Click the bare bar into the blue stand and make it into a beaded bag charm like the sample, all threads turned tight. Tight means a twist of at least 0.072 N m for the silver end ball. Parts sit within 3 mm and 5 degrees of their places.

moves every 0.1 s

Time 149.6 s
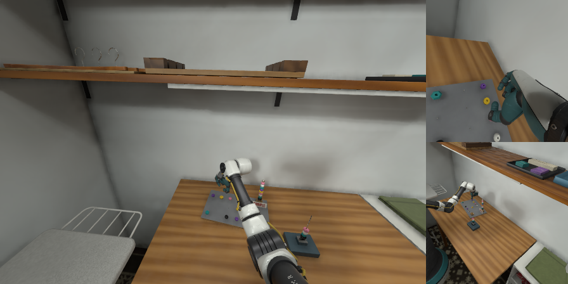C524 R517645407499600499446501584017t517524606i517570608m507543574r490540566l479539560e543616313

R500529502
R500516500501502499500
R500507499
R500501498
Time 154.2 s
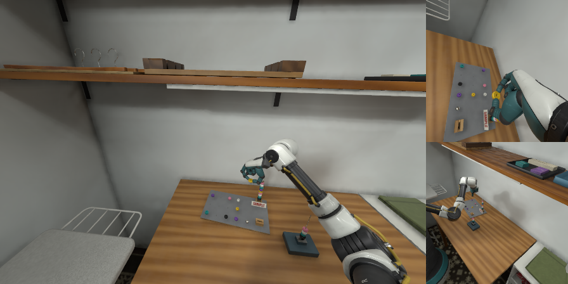C524 R546610384500600500428500569007t517531606i519562608m507545563r490543556l478542551e593597303

Rt500504498
Rt500502499i500496498m500500501r500500501l501499501
Rt500501499m500500502r500499502l501499502
Rm500500503r500499503l501499503
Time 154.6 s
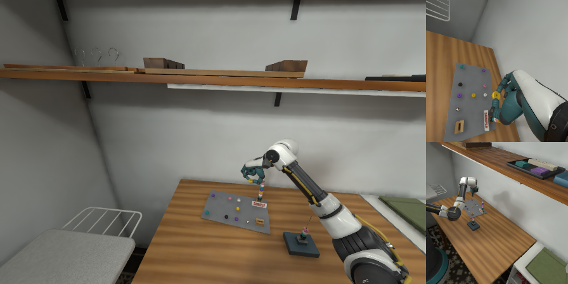C524 R547611384500600500428500569007t518531607i518561608m507545564r490542558l479541552e594597303

Rm500499503 B500500499
Ri501497499 B501503492
B503508479
B506512464
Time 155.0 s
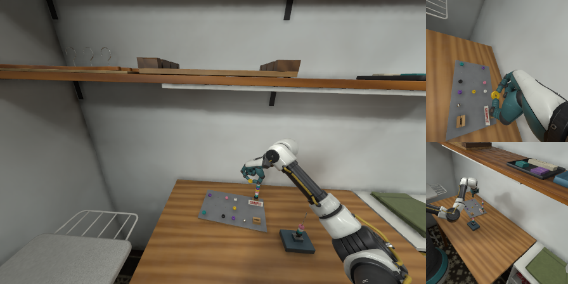C524 R546611384500600500428500569006t518531607i518561608m507544567r490542559l479541554e593597304

B508517451
B510521441
B511523433
B512524429
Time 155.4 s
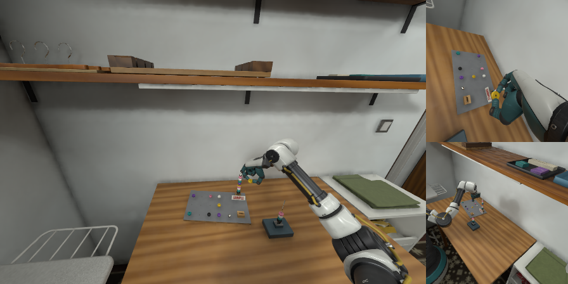C524 R547610384500600500428500569006t518531607i518561608m507544567r490542559l479541554e593597306

B512525427
B512524430
B511522433
B510520440
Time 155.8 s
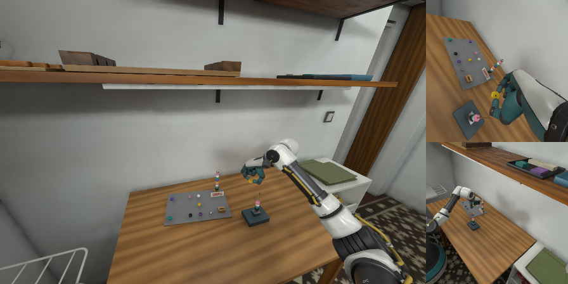C524 R547610384500600500428500569006t518531607i518561608m507544567r490542559l479541554e594597305

B508517451
B506513462
B504508477
hold
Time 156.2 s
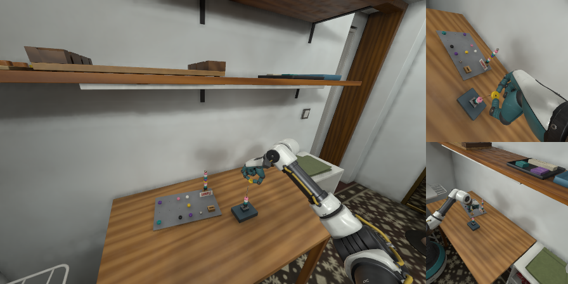C524 R547611384500600500428500569006t518531607i518561608m507544567r490542559l479541554e595597303

hold
hold
hold
hold
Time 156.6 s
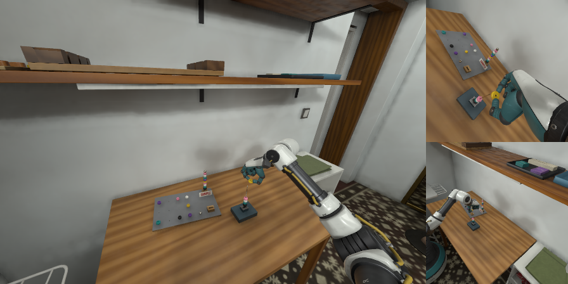C524 R547611384500600500428500569006t518531607i518561608m507544567r490542559l479541554e594597303

R497500501
R496504504500499500500
R495505505
R495504504
